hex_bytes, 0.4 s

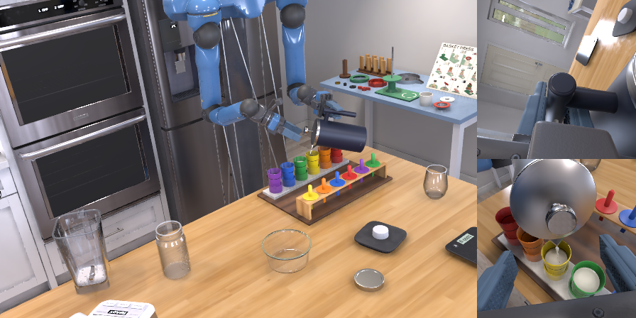R 147 855 1894, 83 53 -19, -12 -16 -98, 94. L 305 767 1867, 45 9 -89, -20 98 0, 24. Base. Camera 1049, -5 44 89, 99 11 0

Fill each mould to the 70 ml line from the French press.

8008008008008008000008147FE8107ED84A80FFFF800800800
